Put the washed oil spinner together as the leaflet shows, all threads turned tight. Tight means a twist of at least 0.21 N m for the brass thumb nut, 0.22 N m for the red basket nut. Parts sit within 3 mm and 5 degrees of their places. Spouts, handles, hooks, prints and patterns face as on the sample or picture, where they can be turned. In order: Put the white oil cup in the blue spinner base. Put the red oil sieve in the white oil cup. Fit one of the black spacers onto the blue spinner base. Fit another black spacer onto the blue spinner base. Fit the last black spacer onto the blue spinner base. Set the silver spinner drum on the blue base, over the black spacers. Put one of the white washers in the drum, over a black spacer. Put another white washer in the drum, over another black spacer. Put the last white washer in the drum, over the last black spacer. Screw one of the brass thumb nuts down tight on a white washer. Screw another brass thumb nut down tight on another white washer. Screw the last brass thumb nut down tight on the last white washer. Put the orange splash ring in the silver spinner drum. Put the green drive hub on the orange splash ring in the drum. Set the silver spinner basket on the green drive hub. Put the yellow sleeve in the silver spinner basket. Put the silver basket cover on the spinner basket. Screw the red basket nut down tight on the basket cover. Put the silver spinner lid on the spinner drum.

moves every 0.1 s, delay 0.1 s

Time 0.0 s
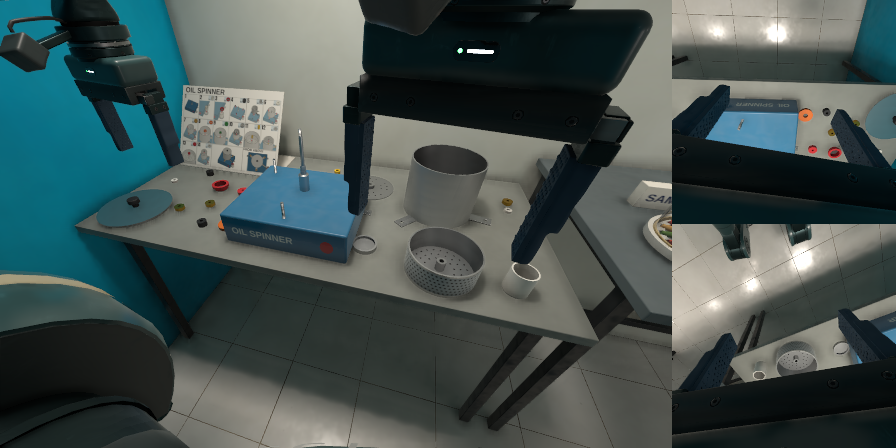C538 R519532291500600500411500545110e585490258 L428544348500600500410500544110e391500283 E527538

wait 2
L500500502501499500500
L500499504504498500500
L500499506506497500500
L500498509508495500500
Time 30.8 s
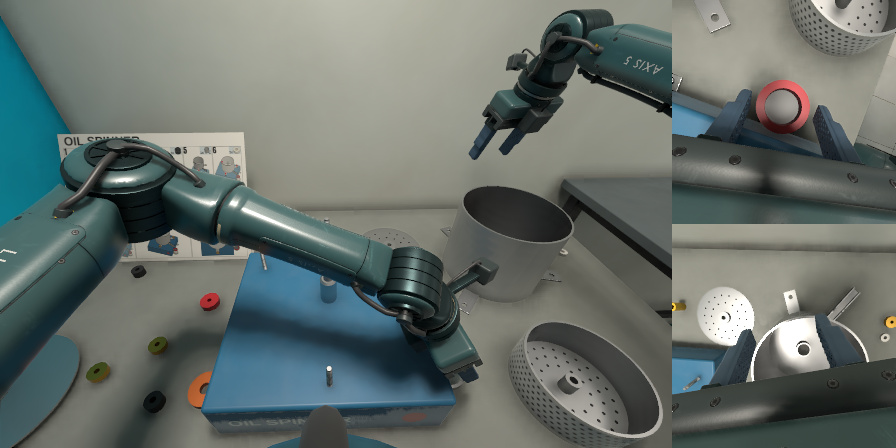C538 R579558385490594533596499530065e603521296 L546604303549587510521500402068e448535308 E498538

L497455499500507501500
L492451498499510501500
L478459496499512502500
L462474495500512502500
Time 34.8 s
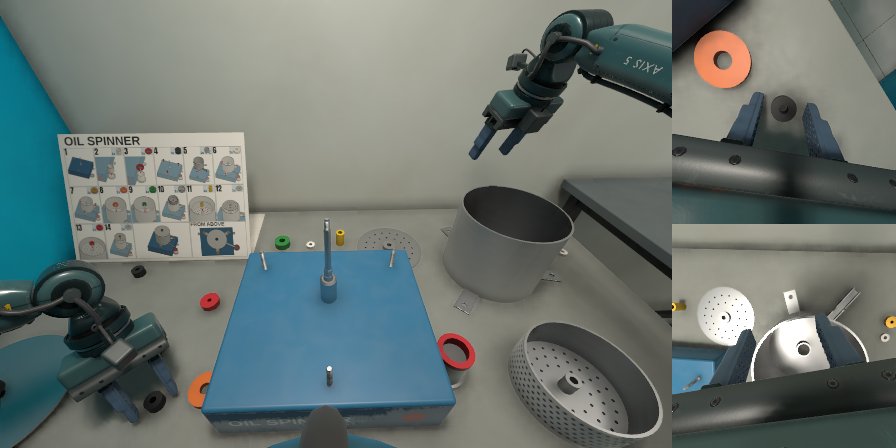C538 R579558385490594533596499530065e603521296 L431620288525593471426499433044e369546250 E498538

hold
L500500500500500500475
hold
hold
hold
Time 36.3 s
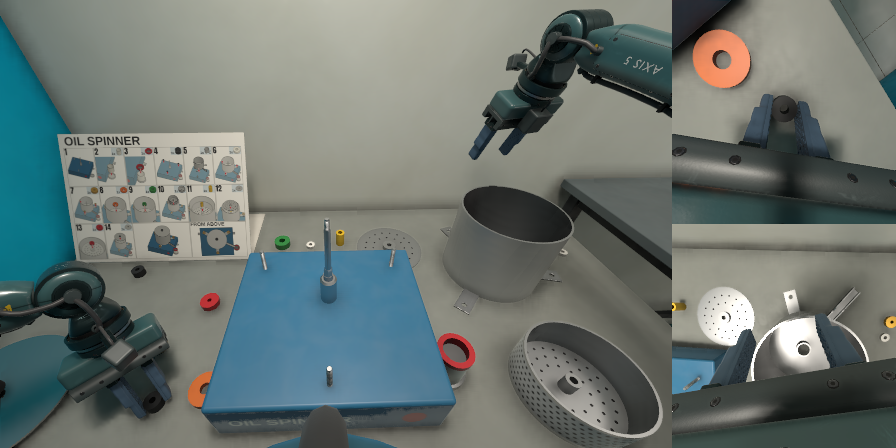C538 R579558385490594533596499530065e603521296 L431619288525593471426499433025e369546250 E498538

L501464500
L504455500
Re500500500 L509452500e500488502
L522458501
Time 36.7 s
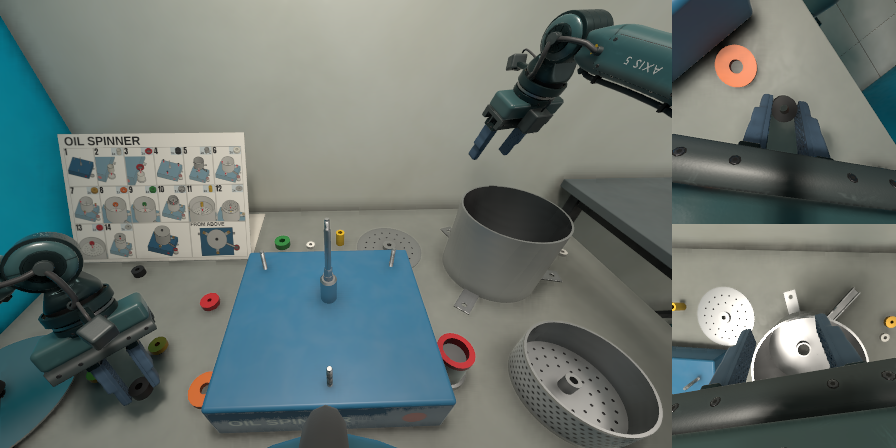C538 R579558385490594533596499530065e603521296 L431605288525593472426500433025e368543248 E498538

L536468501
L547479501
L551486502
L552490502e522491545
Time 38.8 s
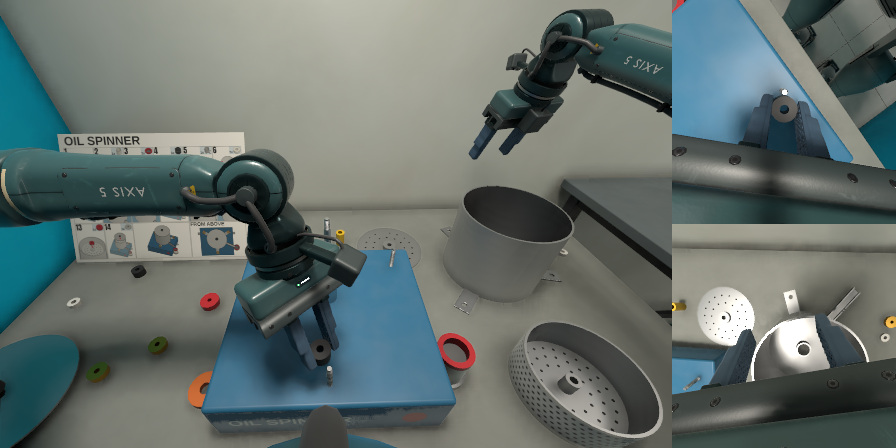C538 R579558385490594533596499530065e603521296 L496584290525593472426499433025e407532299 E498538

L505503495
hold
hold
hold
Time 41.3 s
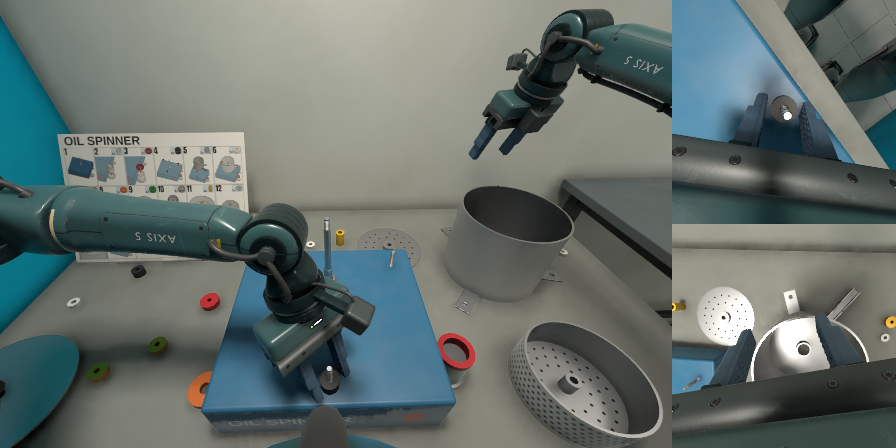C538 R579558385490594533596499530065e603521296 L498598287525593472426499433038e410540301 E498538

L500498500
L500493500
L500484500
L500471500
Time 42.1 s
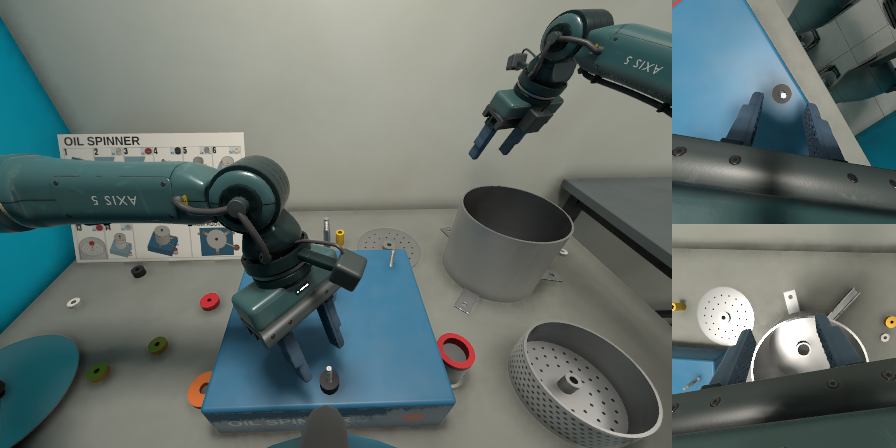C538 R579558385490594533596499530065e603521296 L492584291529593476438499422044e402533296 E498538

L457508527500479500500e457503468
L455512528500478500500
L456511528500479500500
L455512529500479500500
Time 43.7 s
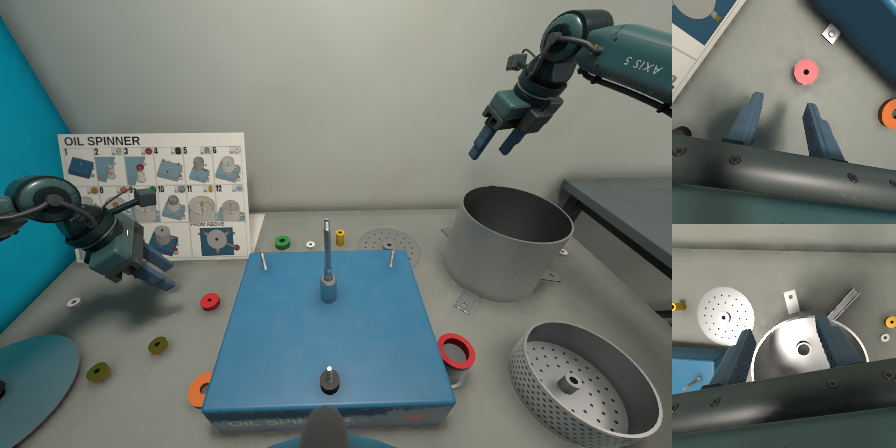C538 R579558385490594533596499530065e603521296 L418602336533593518552498414044e371541258 E498538

L453511528500479501500
L454511528501479500500
L455511527501479500500
L458510525500480501500
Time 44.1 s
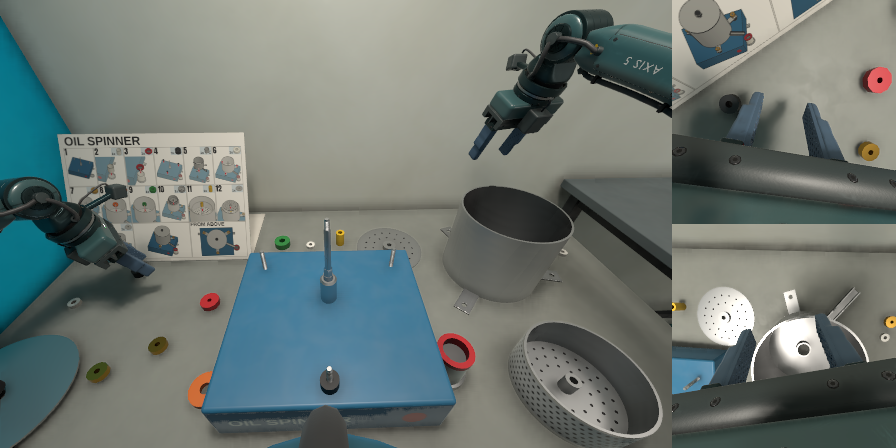C538 R579558385490594533596499530065e603521296 L396607349524593528578499437044e372543261 E498538

L466510521500483501500
L479511513501488500500e503500507
L490510506501493500500
hold
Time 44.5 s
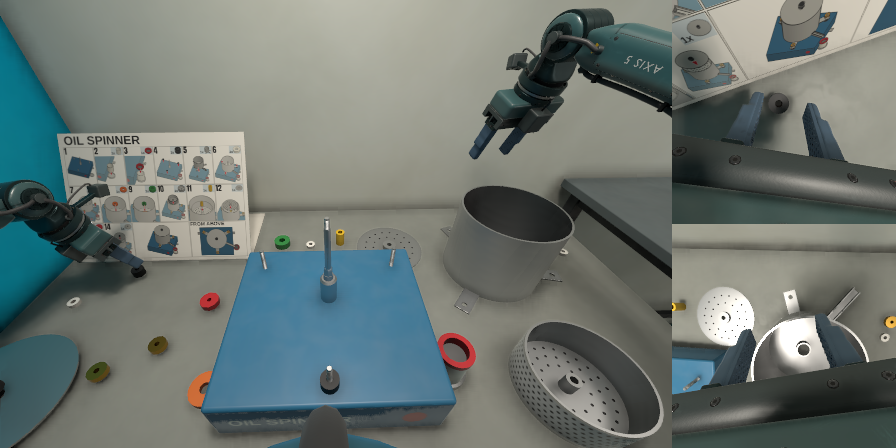C538 R579557385490594533596499530065e603521296 L386611355519593532588499452044e374543264 E498538

hold
hold
hold
L500505500
L501511500
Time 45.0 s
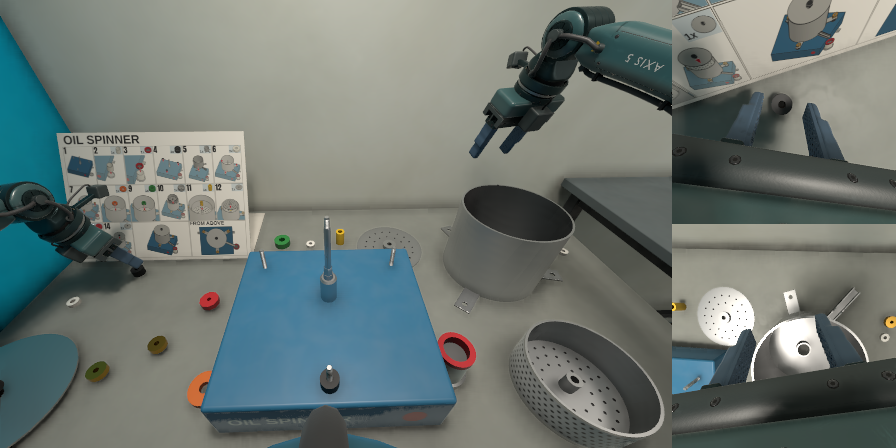C538 R579557385490594533596499530065e603521296 L386611355518593532588499453044e374543264 E498538

L501516501499499500500
L501518501
L500516500
L500512500
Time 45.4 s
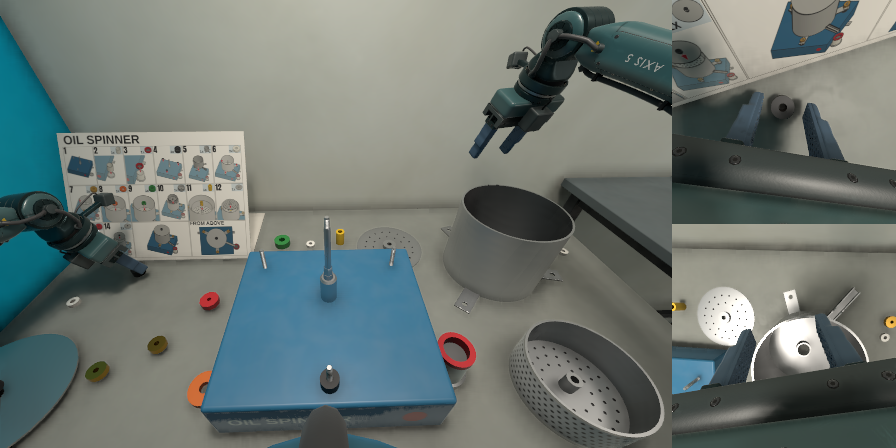C538 R579557385490594533596499530065e603521296 L386618356518593532589499454044e375546266 E498538

L500506500
L500502500
hold
L500500500500500500474
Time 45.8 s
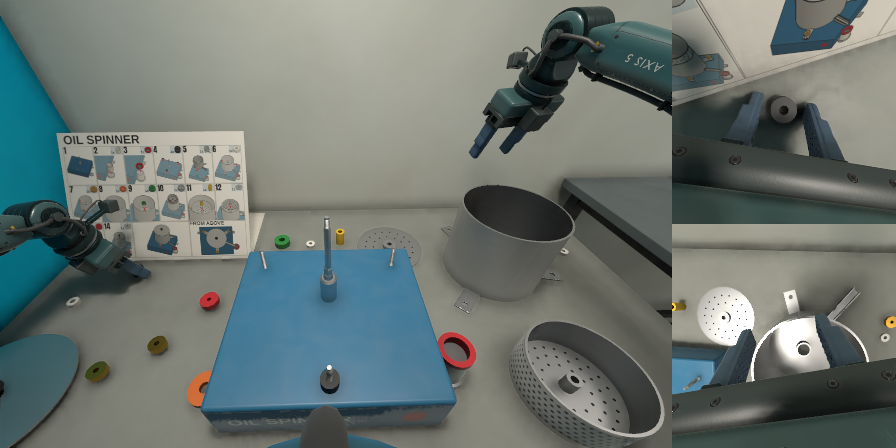C538 R579557385490594533596499530065e603521296 L386620356518593532589499454044e375546266 E498538

hold
hold
hold
hold
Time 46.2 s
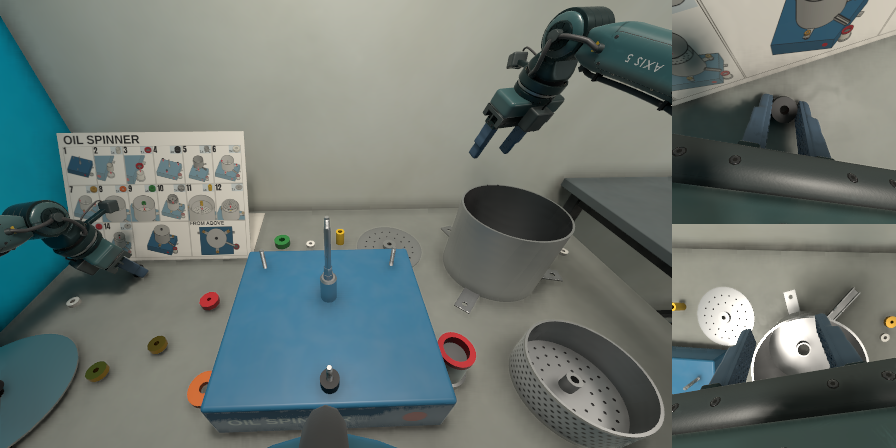C538 R579557385490594533596499530065e603521296 L386620356518593532589499454026e375546266 E498538

hold
L500500500500500500492
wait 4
L500494500
L501486499
L508476498
L518471495
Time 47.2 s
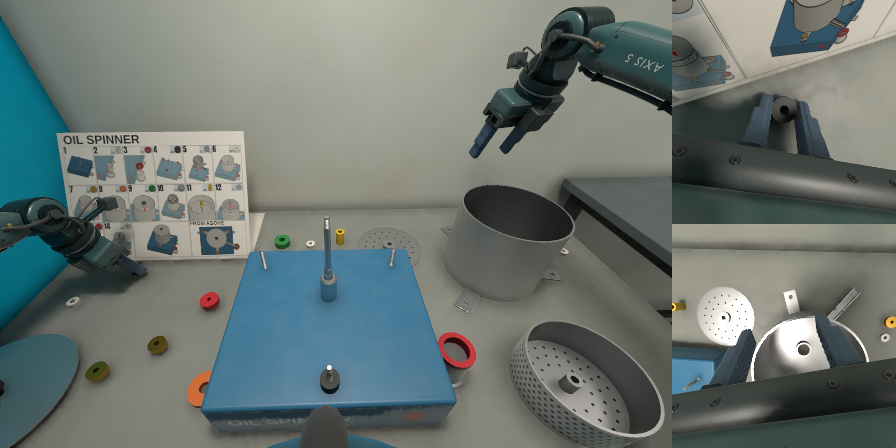C538 R579557385490594533596499530065e603521296 L386617355518593532589499454025e375545266 E498538

L532472491
L543477488
L549480487
L550481487
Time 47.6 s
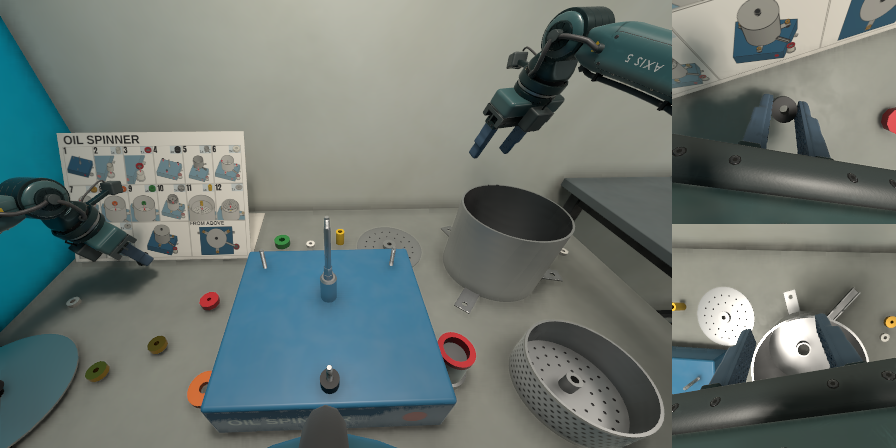C538 R579557385490594533596499530065e603521296 L398606352517593532589499454025e373542263 E498538

L550481487
L550481487e504491508
L550480487e505489510
L549481486e508488514
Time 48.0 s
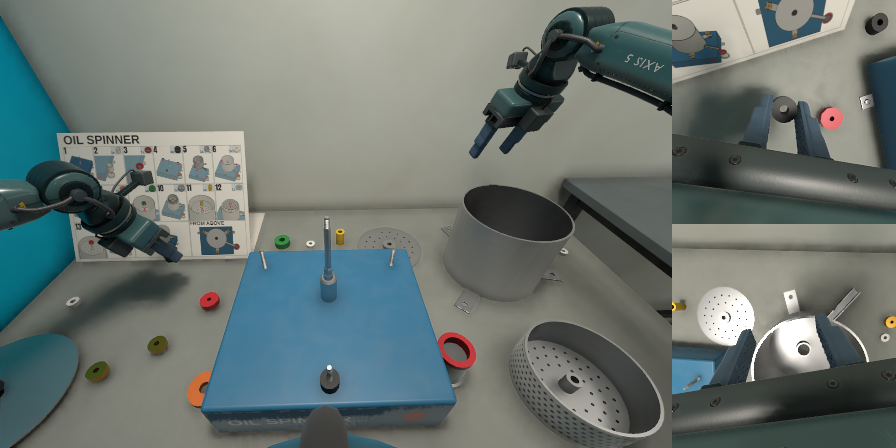C538 R579558385490594533596499530065e603521296 L422598346517593532589500454025e374538265 E498538

L549481487e509491516
L550480487e512490519
L550481487
L549481486
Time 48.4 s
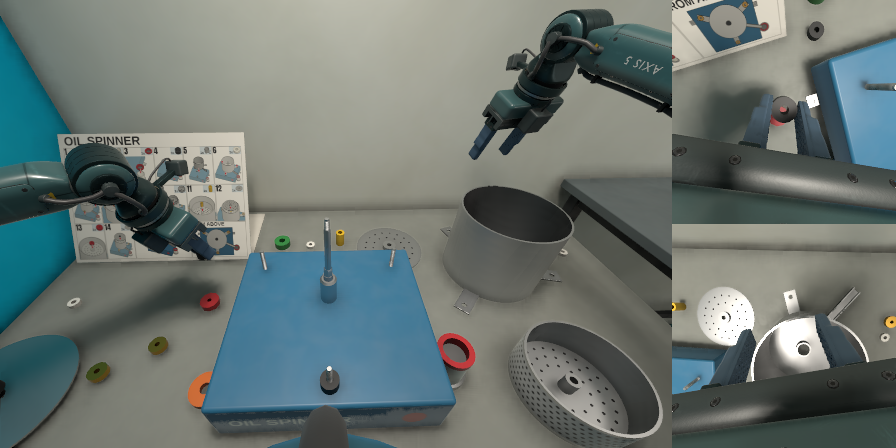C538 R579558385490594533596499529065e603521296 L440590342517593532589500454025e378535271 E498538

L546481488
L541485489
L528494493
L515503496
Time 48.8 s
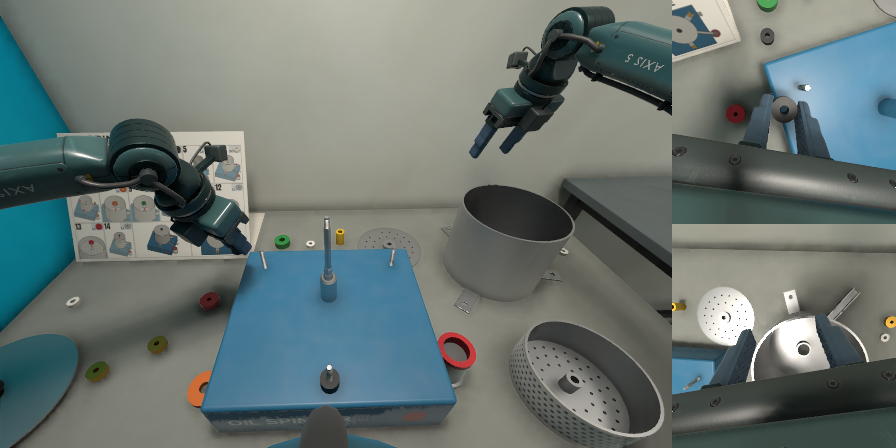C538 R579557385490594533596499530065e603521296 L459582337517593532589500454025e385530281 E498538

L505505498
hold
hold
hold
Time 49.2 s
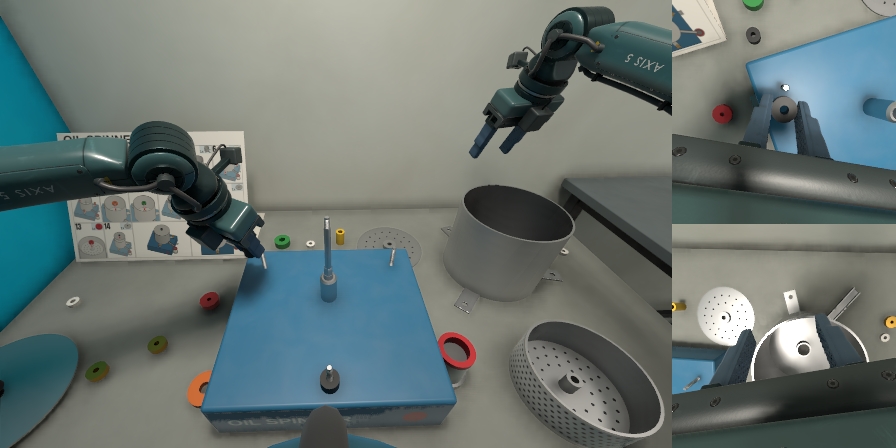C538 R579557385490594533596499530065e603521296 L463583336517593532589500454025e387530283 E498538

L502502505
L505503510
L507504512
L507504511
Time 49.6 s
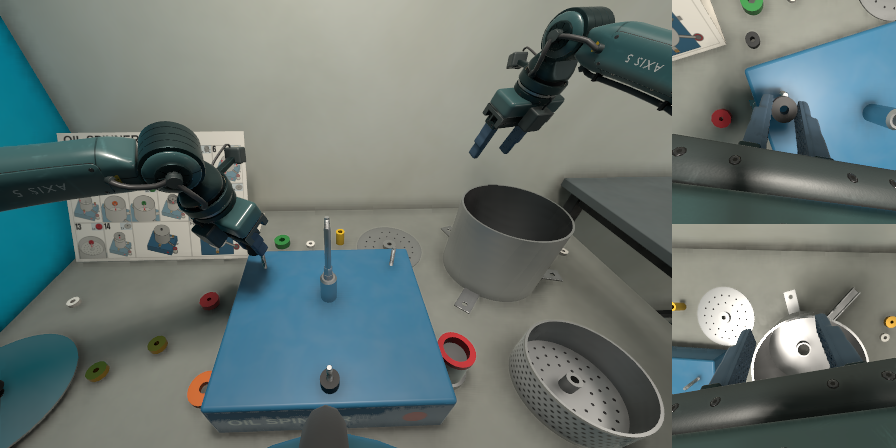C538 R579557385490594533596499530065e603521296 L464584338517593532589500454025e388530284 E498538

hold
L501501502
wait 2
L499501500
L499502500
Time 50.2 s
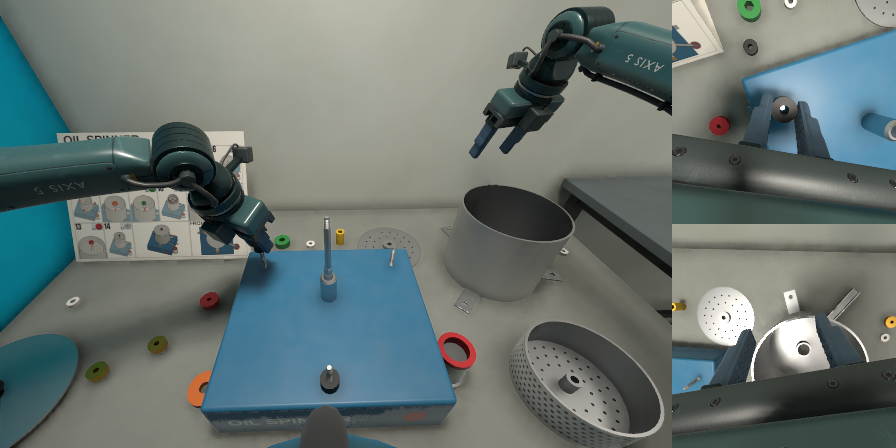C538 R579557385490594533596499530065e603521296 L466585340517593532589500454025e391530287 E498538

L500505500
L500508500
L500514500
L500519500
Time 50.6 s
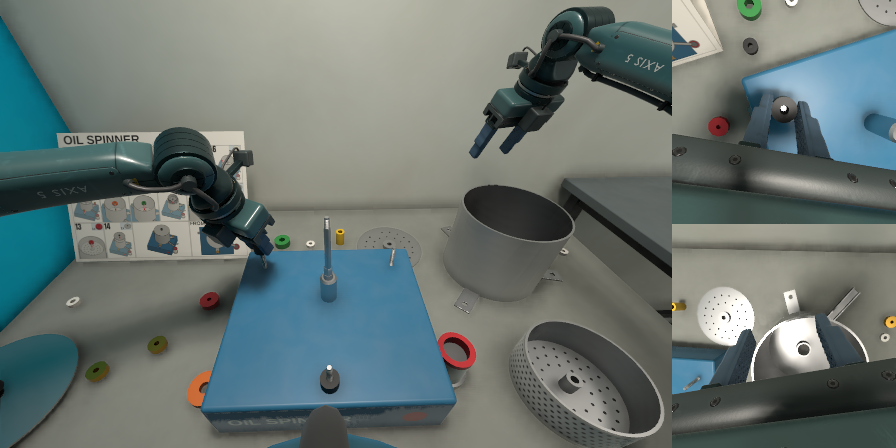C538 R579557385490594533596499530065e603521296 L465587340517593532589500454025e390531287 E498538

L500523500
L500521500e501507502
L500516500e502503502
L500509500
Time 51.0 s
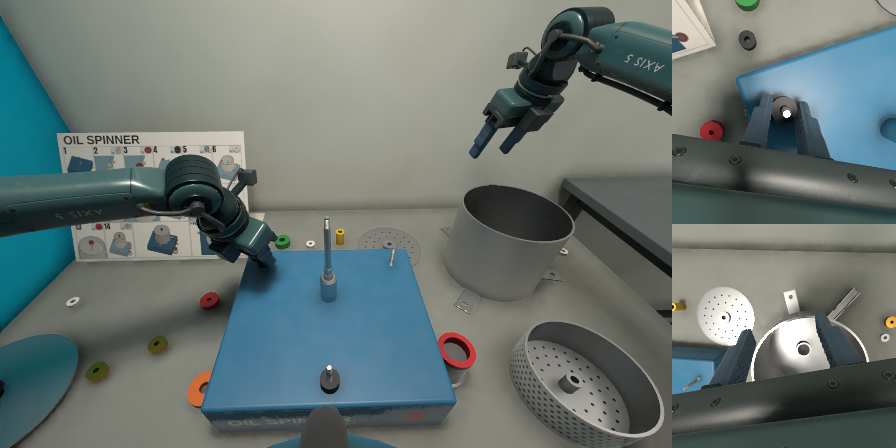C538 R579558385490594533596499530065e603521296 L465596340517593532589500454025e391535287 E498538

hold
L500502500
hold
hold
L500500500
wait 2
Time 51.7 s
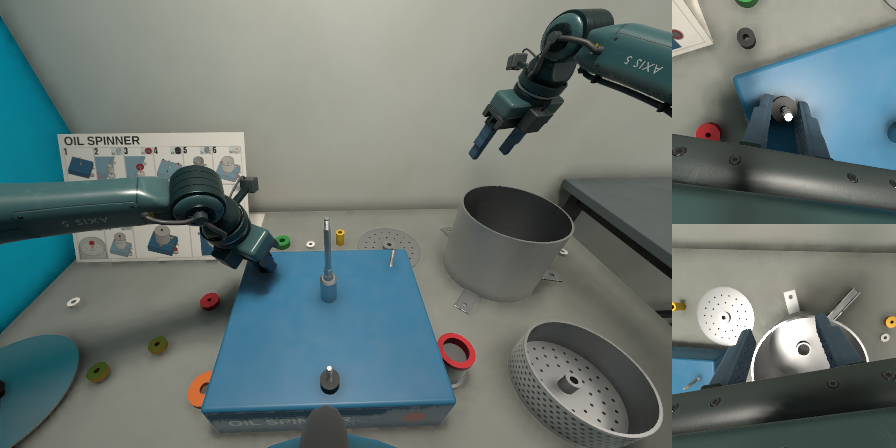C538 R579558385490594533596499530065e603521296 L466598340517593532589500454025e391536287 E498538

hold
L500500500500500500513
hold
hold
hold
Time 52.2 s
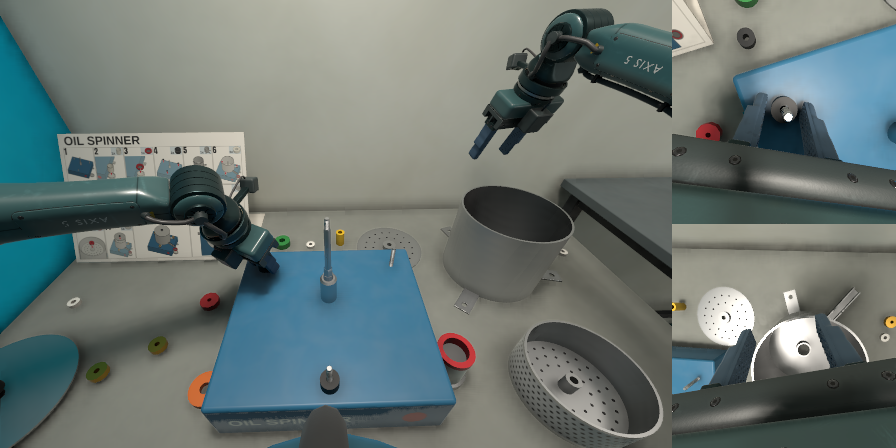C538 R579558385490594533596499530065e603521296 L466598340517593532589500454038e391536287 E498538

L500498500
L500493500
L500484500
L500470499
L500459500500501501506
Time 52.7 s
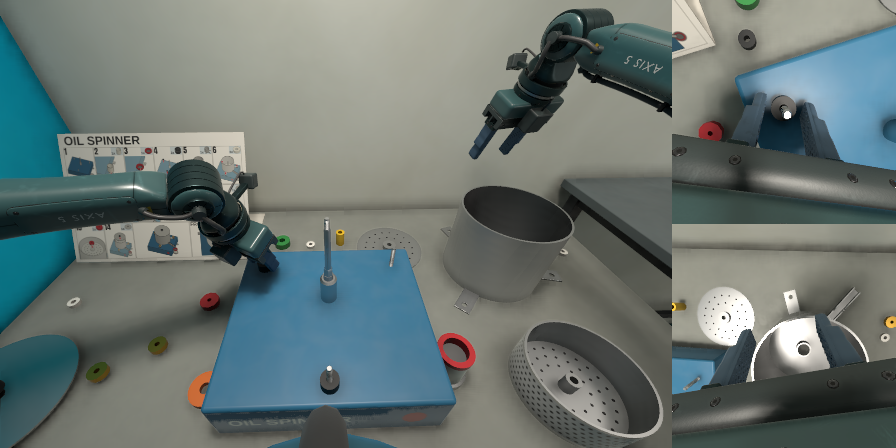C538 R579558385490594533596499530065e603521296 L466595340517593532589500454038e391534287 E498538

L500453502500504501500
L500459505499510501500
L499477510498520502500
L499496514498527503500
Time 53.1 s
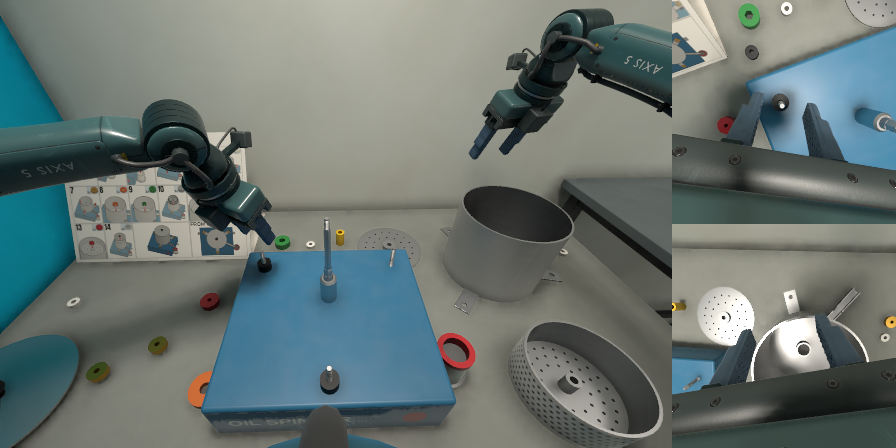C538 R579558385490594533596499530065e603521296 L465577341518593531585501448044e391528286 E498538

L498507515498530503500e507504507
L498510514498531503500
L497511515499531503500
L497513515499531503500
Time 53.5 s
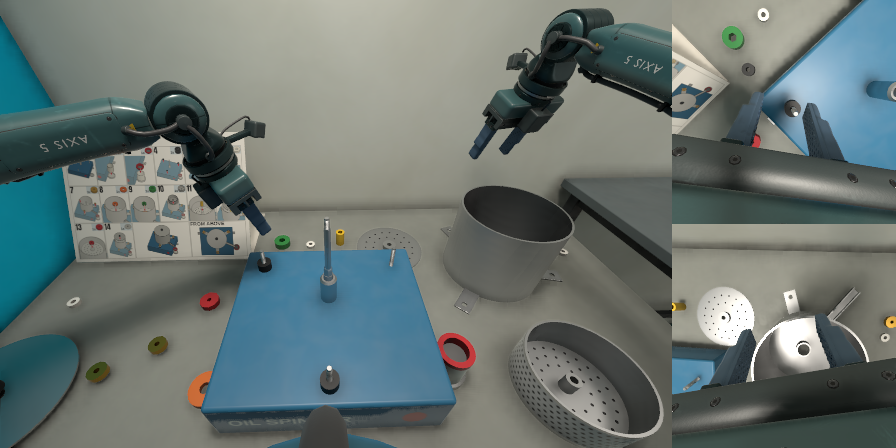C538 R579558385490594533596499529065e603521296 L465578347525595518557501418044e394529289 E498538

L497513515499530503500
L497512514499531504500
L496512514500531504500
L496512515501531504500
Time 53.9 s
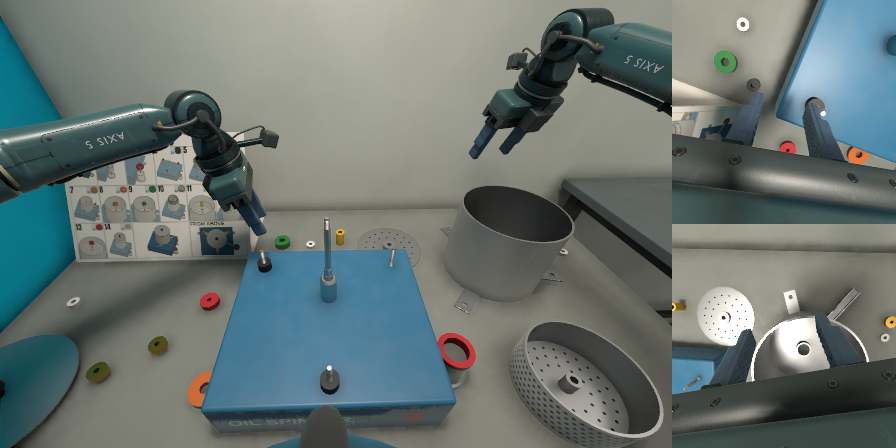C538 R579558385490594533596499530065e603521296 L463584354525597502510500400044e402534296 E498538

L496512515501530504500
L496513516501531504500
L495516516501531504500
L495522515501529504500
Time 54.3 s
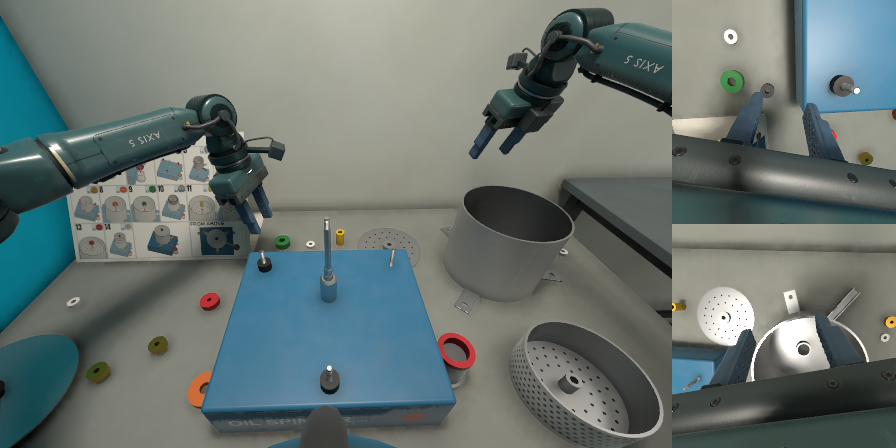C538 R579558385490594533596499530065e603521296 L461588360521598494472500404044e409536300 E498538

L496530512501524503500
L498537509501517502500
L499539504501508501500
L499535501
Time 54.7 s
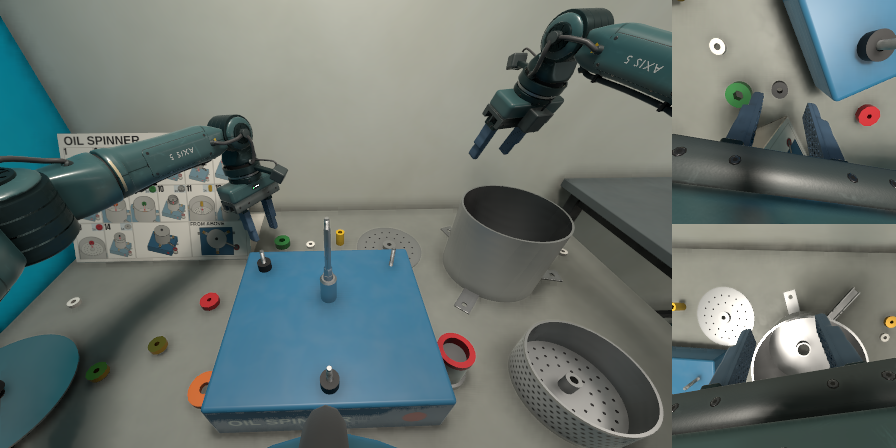C538 R579558385490594533596499530065e603521296 L460602365513598488439499421044e419544305 E498538

L499526500
L500515501
L500506501
L500502500
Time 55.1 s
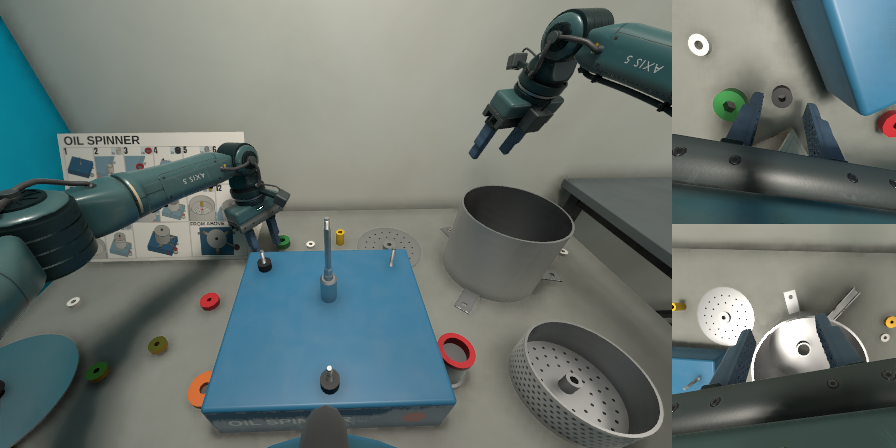C538 R579558385490594533596499530065e603521296 L460611365513598489439499421044e420547305 E498538

hold
hold
L500504500
L501510500
L501516500
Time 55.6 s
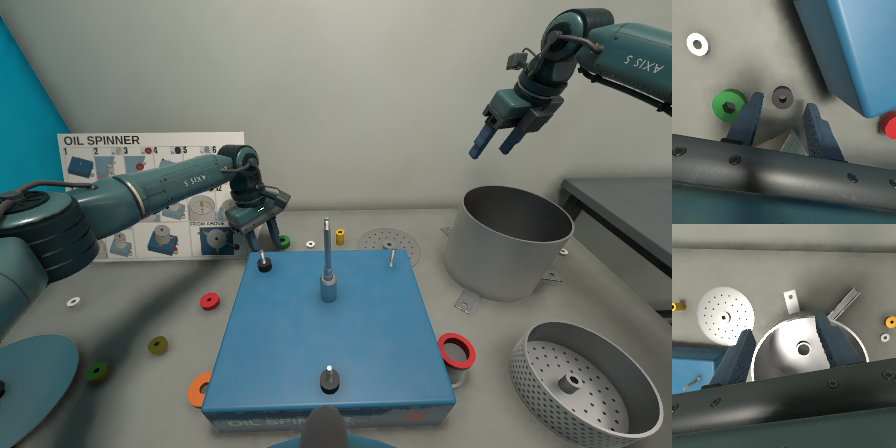C538 R579558385490594533596499530065e603521296 L460612365513598489439499421044e420548305 E498538

L501518500
L500515500
L500512500
hold
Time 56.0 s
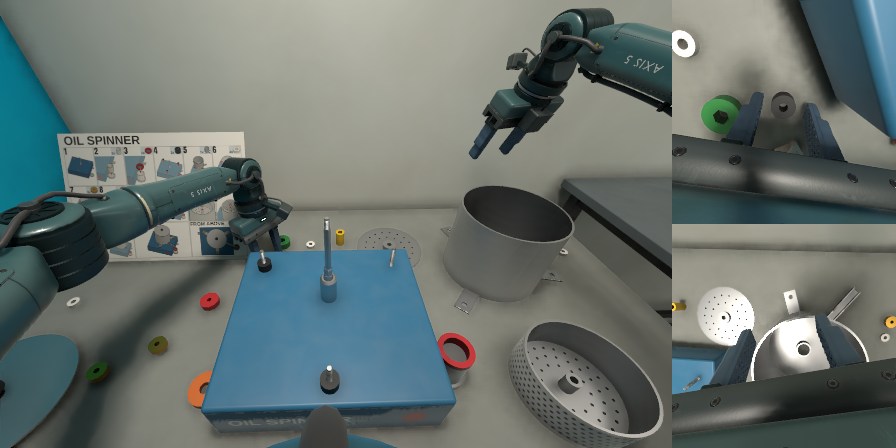C538 R579558385490594533596499530065e603521296 L460619365513598488439499421044e421551305 E498538

L500502500
hold
L500500500500500500474
hold
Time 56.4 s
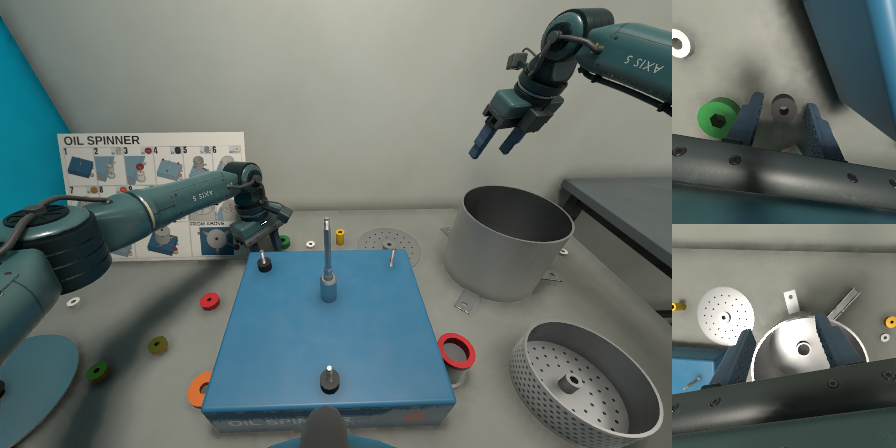C538 R579558385490594533596499530065e603521296 L460621365513598489439499421039e422552305 E498538

hold
hold
hold
hold
L500500500500500500492
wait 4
R505501498499500500500 L500494500
